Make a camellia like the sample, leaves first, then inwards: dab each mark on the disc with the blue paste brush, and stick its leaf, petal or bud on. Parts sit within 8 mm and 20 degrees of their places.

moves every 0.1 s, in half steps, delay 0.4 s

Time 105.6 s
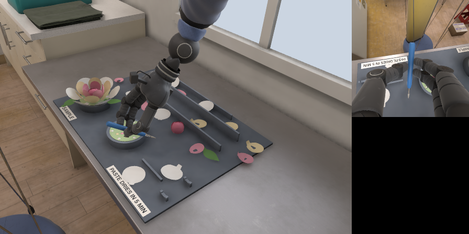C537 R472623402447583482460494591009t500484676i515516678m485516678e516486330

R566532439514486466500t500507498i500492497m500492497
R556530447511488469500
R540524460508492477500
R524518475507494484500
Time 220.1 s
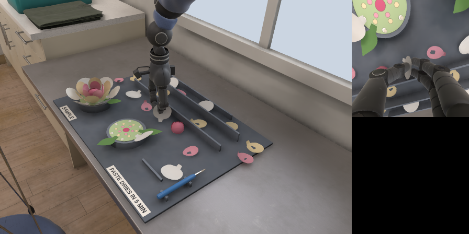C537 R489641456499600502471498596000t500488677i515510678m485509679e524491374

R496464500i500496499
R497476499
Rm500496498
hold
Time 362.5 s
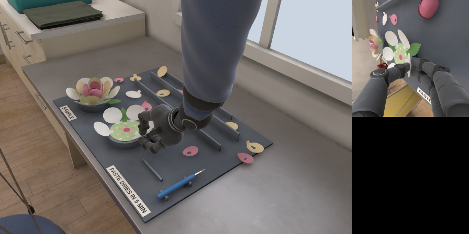C537 R481638413450569552548572449000t500490676i515509678m485509678e509480313

R496508500m500498500
R498504501t500502499
R498500501i500498499m500499500
hold
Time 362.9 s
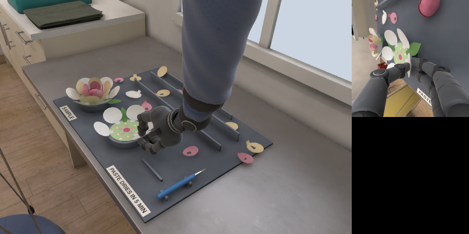C537 R480639414449569551547572450000t500490676i515509678m485510678e509480315

Ri500499499
hold
hold
R497500499
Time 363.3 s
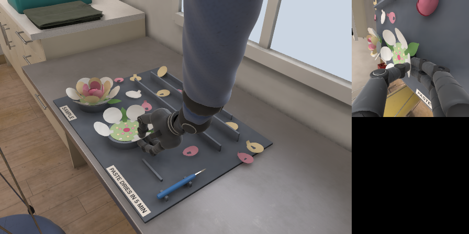C537 R480640414449569552547573450000t500490676i515509678m485510678e510481316

hold
hold
hold
hold
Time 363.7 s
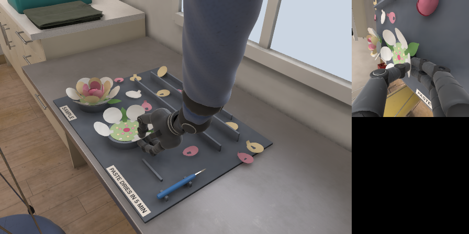C537 R480641414449569552547573450000t500490676i515510678m485510678e510481316

R498498501
hold
hold
R497498499
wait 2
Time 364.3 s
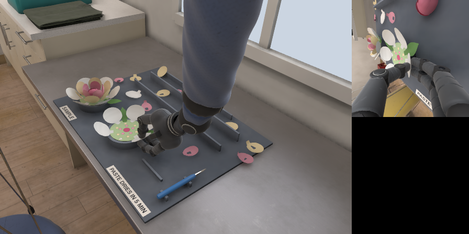C537 R480641414449569552547573450000t500490676i515510678m485510678e510482316

hold
hold
Rt500501500i500499500
Rm500499500
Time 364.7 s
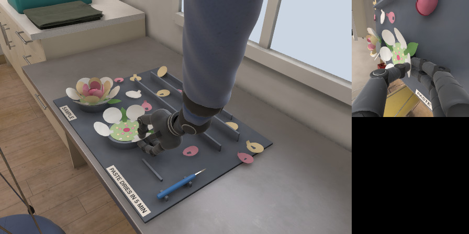C537 R480641414449569552547573450000t500490676i515510678m485510678e510482317

Rt500499500i500501500m500501500
Rt500498500i500502500m500502500
Rt500496500i500504500m500504500
Rt500495500i500505500m500505500
Rt500495500i500505500m500505500
hold
Rt500498500
hold
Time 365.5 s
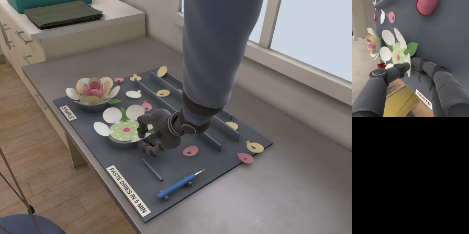C537 R480641414449569552547573450002t500487677i515512678m485512678e510482317

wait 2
R498494496t500497500i500503500m500503500
R503490490t500496500i500504500m500504500
R507486484
R509484479
R513478473
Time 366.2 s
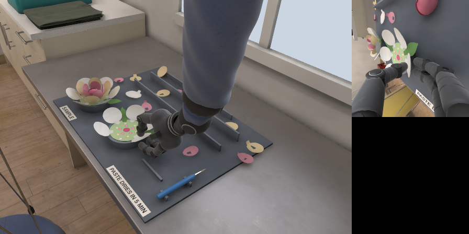C537 R480641414449569552547573450012t500482677i515517678m485517678e510482317

R513472473t500499500i500501500m500501500
R504456498496500495500
R490442534491500493500t500497500i500503500m500503500
R478446574484500487500t500497500
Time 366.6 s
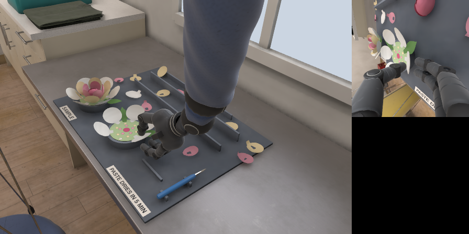C537 R481639411449569552547573450019t500478677i515520678m485520678e509480313

R472462600480500482500t500496500i500503500m500503500
R469478614478500479500t500497500i500503500m500503500
R467488615478502479500t500497500i500504500m500504500
R466496613476502479500t500497500i500504500m500504500
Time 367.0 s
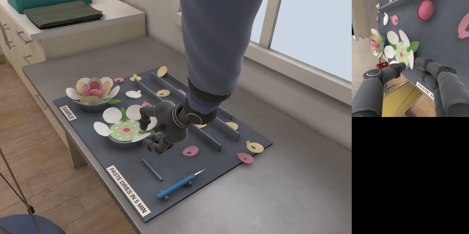C537 R483632409451571551549571449021t500478677i515521678m485521678e505476306

R466500613476502479500t500497500
R466504613478500479500t500496500i500504500m500504500e545548642
R467510609478500479500e533566640
R468514602478502479500t500496500i500504500m500504500e521580641
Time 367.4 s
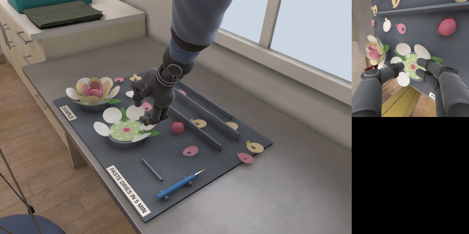C537 R478626430461583540557556439029t500473677i515525678m485525678e512479319

R469516599481502480500t500499500i500501500m500500499e510582641
R469518595482502482500t500496500i500504500m500504500e498586639
R472522589482502482500e488584641
R472524585482500482500t500496500i500504500m500505500
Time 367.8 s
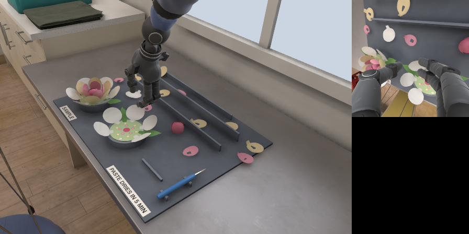C537 R471628456476594524564533431038t500469677i515530678m485530679e521489348

R472528580482500483500i500503500
R477532572485500485500t500498500
R484532552488502487500
R489524531493502492500t500499500m500501500
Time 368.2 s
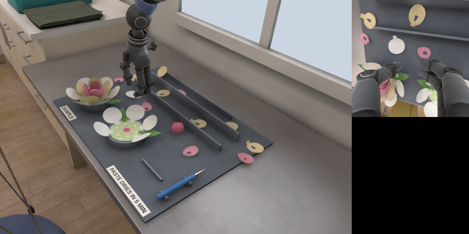C537 R466633476490599511566515426045t500465677i515533678m485533678e521507378

R494514511
R496506502
R499502498
hold
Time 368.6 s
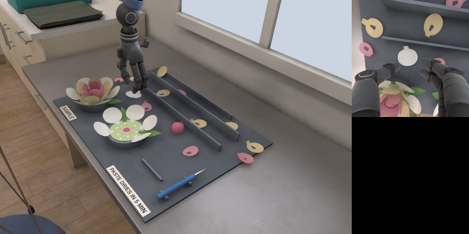C537 R461640491500600500567500425050t500463677i515536678m485536678e516515406

hold
R498498501t500501500i500499500m500499500
R503504503496496502500
R507512506495492504500
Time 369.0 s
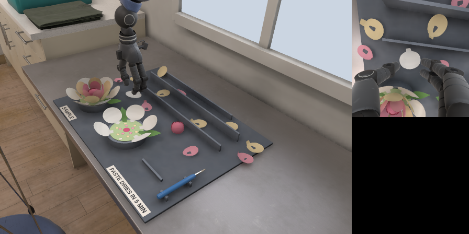C537 R461642492501600499566498425051t500462677i515536678m485536678e514517409

R506518504
R500520500499498503500
R497512497
hold
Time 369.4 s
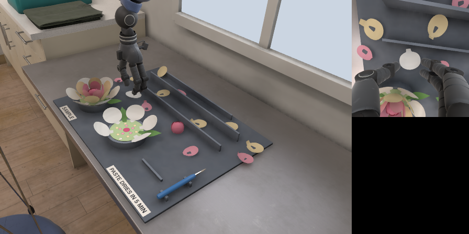C537 R461643493501600498567498426050t500463677i515536678m485536678e514517410

hold
hold
R496504500502502499500
R496510500
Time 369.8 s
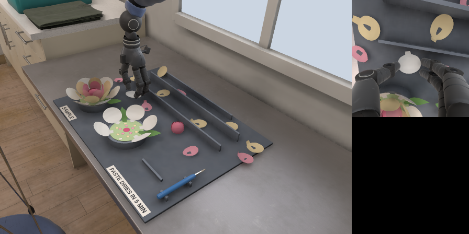C537 R462647493498600496569498428050t500463677i515535678m485535678e513519411

R496510500
R497506499
hold
hold
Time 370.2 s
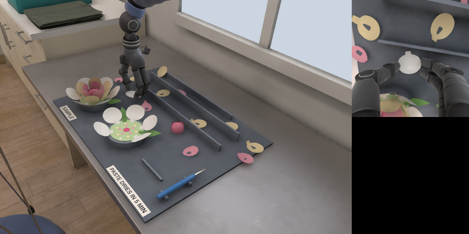C537 R462648493499600497569499427050t500463677i515535678m485535678e513519410

Rt500505500m500496500
Rm500495500
Rt500505500m500499500
Rt500506500m500501500
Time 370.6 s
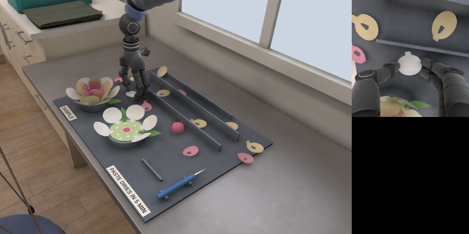C537 R462649493499600497568499427050t500463677i515535678m485536678e513520410

Rt500502500i500499500m500499500
Rt500503499i500497499m500496499
Ri500496499m500495499
Rt500504499i500496499m500495499
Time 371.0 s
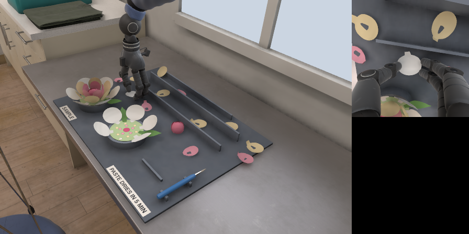C537 R462649493499600497568499427044t500468677i515535678m485534678e513520410

R497498499
Ri500497500
R498496501
R498494501
R497494499
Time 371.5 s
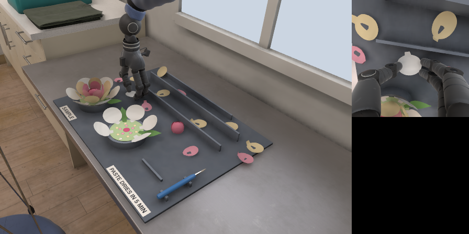C537 R462649493499600497568499427043t500468677i515534678m485534678e513520410

R497494499
R497494499
R497490499
R497486499
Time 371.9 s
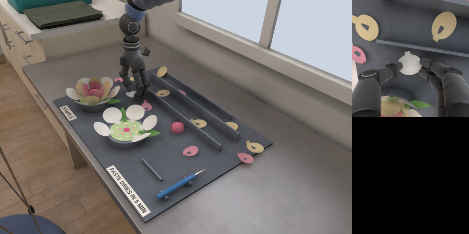C537 R462649493499600497568499427039t500470676i515532678m485532678e513520410

R498478501
R496470500
R496462500
R497458499
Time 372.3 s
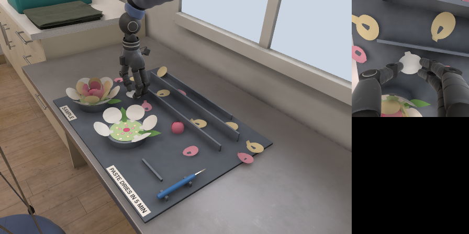C537 R462648493499600497569499427037t500471676i515532678m485530677e513520410

R499470498
hold
hold
hold
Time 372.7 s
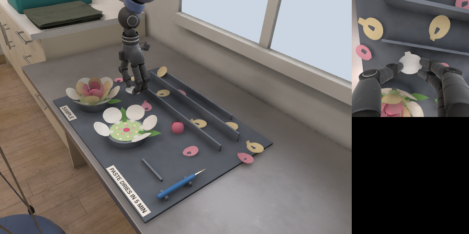C537 R462642493499600497568499427037t500471676i515532678m485530677e514517410

hold
R506482478500496500500
R516470455500494500500
R530466425500490500500
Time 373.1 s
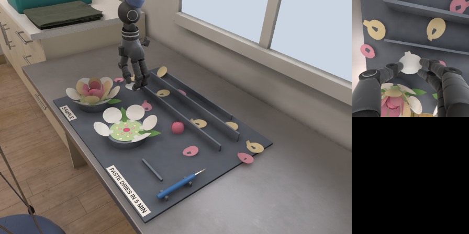C537 R462639493499600497569499427037t500471676i515532678m485530677e515515409

R538474407500488500500
R542478396500486500500e521462392
R542484396498486501500e516462392
R542486396498486501500e510464388
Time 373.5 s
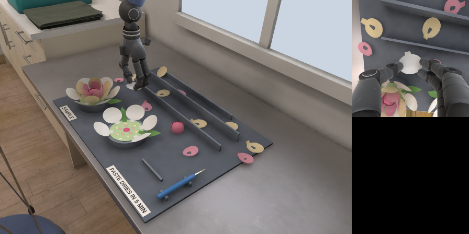C537 R464636489499600497570499429037t500471676i515532678m485530677e517513404

R542490396498486501500e505464386
R542492396500486500500
R541494395500486500500
R541496395500486500500
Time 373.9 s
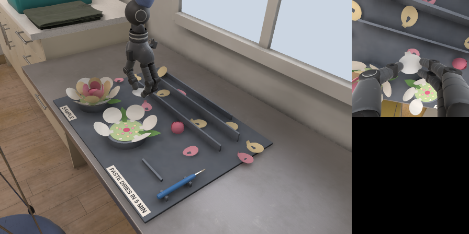C537 R473632468499600497577499436037t500471676i515532678m485530677e521505383

R544498396498486501500
R544504396498486501500
R542506396500486500500
R542512396500486500500
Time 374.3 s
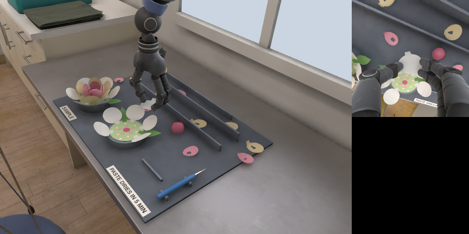C537 R483630446499600497583499444037t500471676i515532678m485530677e521498359

R541518399500488500500
R535526412500488500500
R529530428500490500500
R518532454500494500500
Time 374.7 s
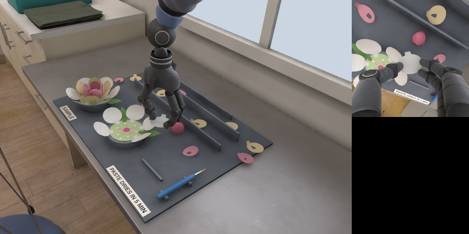C537 R493631424499600497588500453037t500471676i515532678m485530677e518490337

R511530474
R502520488
R498508496
hold
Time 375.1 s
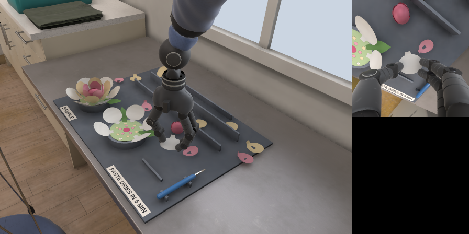C537 R501637405498600496592500461037t500471676i515532678m485530677e513485323

R496498500
hold
hold
hold
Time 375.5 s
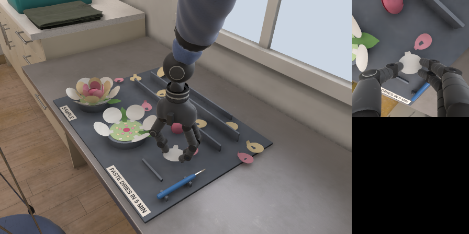C537 R502642402498600496593500462037t500471676i515532678m485530677e513485322

R492508497502498499500
R487518495
R490522496
R495518498499500498500
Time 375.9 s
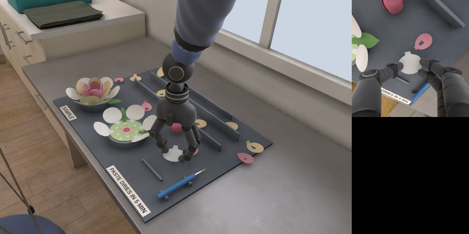C537 R502642402498600497593500462037t500471676i515532678m485530677e513485322

R498512501
R496508502
Rt500498500i500501500m500501500
Rt500494500i500503500m500504500
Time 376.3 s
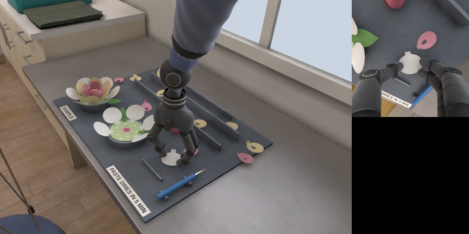C537 R501646401499600497593500463037t500471676i515532678m485530677e513486323

Rt500491500i500505500m500506500
hold
Rm500504500
Rt500496500i500504500m500504500
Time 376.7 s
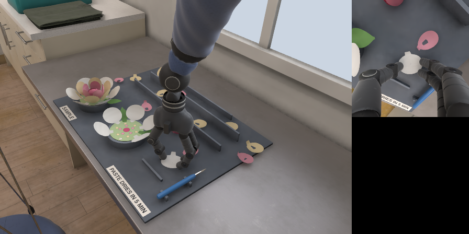C537 R501648401499600497593500463038t500470676i515532678m485530677e513488324

Rt500496500m500504500
hold
hold
hold
hold
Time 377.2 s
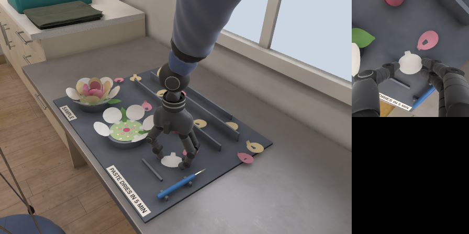C537 R501648401499600497593500463053t500462676i515537678m485537678e513488324

R496492502t500499500i500502500m500501500
R496484502t500500501i500499500m500500501
R496470500i500499500
R496462500500504500500i500500501m500500501
R497470499500522500500t500504500i500498500m500497500
R497484499500542500500t500501500i500499500m500499500
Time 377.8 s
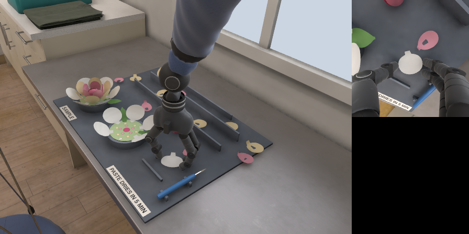C537 R501648401499600497593500463058t500459676i515540678m485540677e513488324

R497492499499558498500
R500494500501566497500
R500494500501570497500
R497494497499572498500e502496504
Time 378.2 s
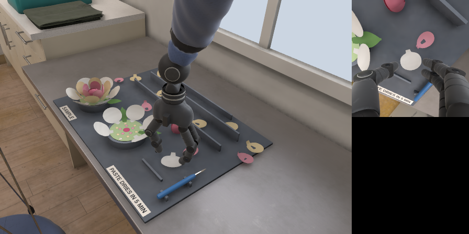C537 R500642401499600497590500457057t500459677i515539678m485540678e512485322

R497496497499572498500
R498496501501570497500
R497498497501562497500
R497496499501554497500
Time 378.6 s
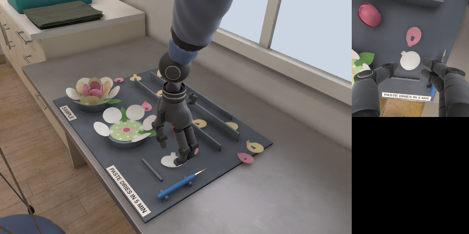C537 R501641401499600498561499421056t500460677i515539678m485539678e512484321

R500496500500542500500
R498498501500530500500
R498498501500516500500
R497498499500508500500
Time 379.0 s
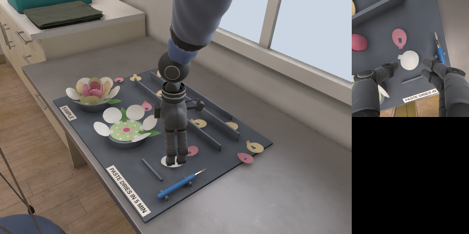C537 R501641401500600498516498401056t500460677i515539678m485539678e512484321

hold
hold
hold
R496504500499500498500
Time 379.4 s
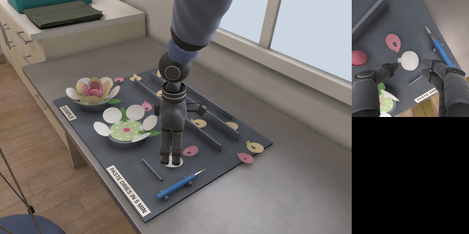C537 R501641401499600498492498400056t500460677i515539678m485539678e512484321

R496514500
R496524500
R498528501
R498520501
R498512501
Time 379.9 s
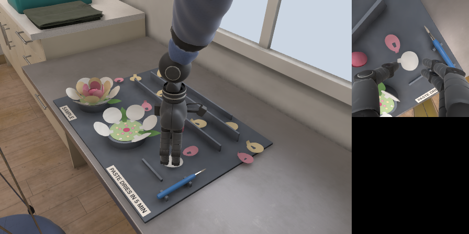C537 R501641401499600498491498400056t500460677i515539678m485539678e512484321

R496506502
R496504502t500501500m500499500
R497500503t500504499i500497499m500497499
R499498507t500504500i500496500m500496500
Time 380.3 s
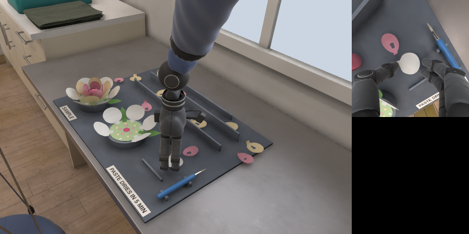C537 R501647401500600497491497400056t500460677i515539678m485539678e513487323

R499498509t500505500i500495500m500495500
R499498509t500505500i500496500m500495500
R499496509t500505500i500495500m500495500
R499496509t500505500i500495500m500495500
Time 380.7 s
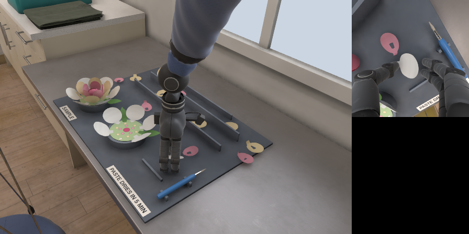C537 R501649401500600498491498400055t500460677i515538678m485538678e513488324

R499492507t500505500m500495500
R497486503t500505500i500496500m500495500
R497482503t500505500i500496500m500495500
R497482503t500505500i500492500m500495500
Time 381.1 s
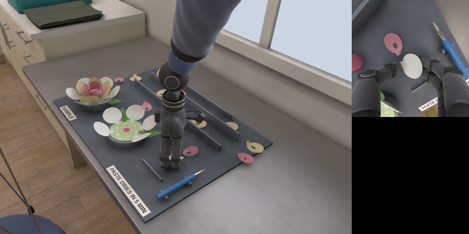C537 R501649403500600498491498400044t500467677i515533678m485533678e514489326

R497482503t500505500i500496500m500495500
R497480503t500505500i500493500m500495500
R500482504t500505500m500495500
R500484504t500505500i500492500m500495500
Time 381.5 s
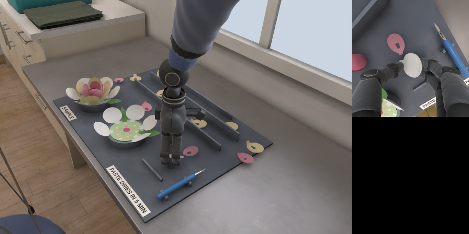C537 R501647405500600498491498400031t500473677i515528678m485526678e514489326

R498486505t500505500i500495500m500495500
R498486505t500505500i500495500m500495500
R498490505t500505500i500495500m500495500
R497494503t500505500i500495500m500495500
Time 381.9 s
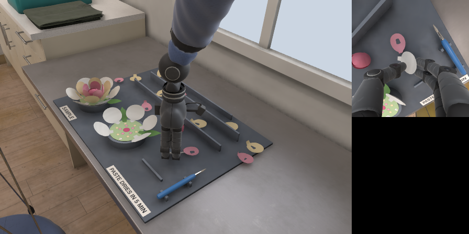C537 R501644405500600498491498400018t500480677i515520678m485521678e513487325

R496496502t500505500i500495500m500495500
Rt500505500i500495500m500495500
R496494500i500495500m500495500
R496492500t500502499i500498499m500498499
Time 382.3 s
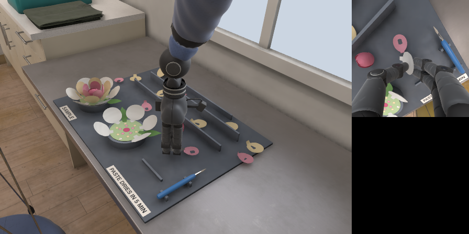C537 R501641407500600498491498400006t500486677i515514678m485515678e513487325

R497488499t500504497i500497498m500497498
R497484499i500498498
R497478499t500507498i500496499m500496499
R497472499
